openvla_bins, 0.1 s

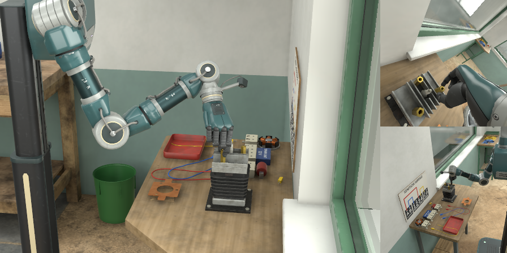R 93 67 1638, 0 93 36, 27 35 -90, 9, tips 16 30 124, 15 64 125, 7 43 74, -10 40 66, -21 39 59. Base. Camera 829, 0 -93 -36

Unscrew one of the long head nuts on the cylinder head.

128 128 128 128 126 127 7 128 128 128 128 128 128 128 128 128 128 128 128 128 128 128 128 128 128
